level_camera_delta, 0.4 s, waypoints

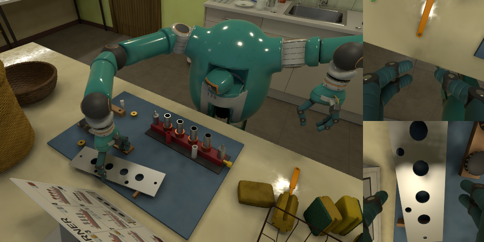R -206 604 466, 1 100 4, 35 -4 93, 106, tips 0 -62 146, 12 61 147, -12 61 147. L 438 492 541, 0 100 0, -96 0 28, 32, tips 0 25 145, 12 -24 147, -12 -24 147. Base. Camera 683, 2 67 74, 100 -2 0

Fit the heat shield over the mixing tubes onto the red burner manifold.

R498541499500500500501t500500500i500500500m500500500 L500500500500500500501t500500500i500500500m500500500 B500500500
